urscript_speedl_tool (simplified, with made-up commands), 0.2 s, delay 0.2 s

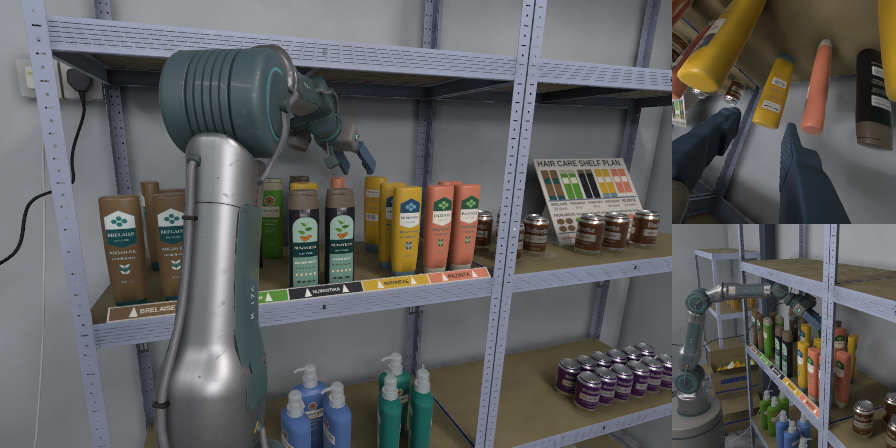R 31 67 952, 33 58 75, -92 1 40, 53. Base. Camera 1333, 0 22 98, 100 -1 0

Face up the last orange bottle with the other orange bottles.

speedl(in_tool([-0.028, 0.098, 0.032, -0.44, 0.00, -0.33]), a=5)
rq_move(105)
set_base([0.000, 0.000, 0.00])
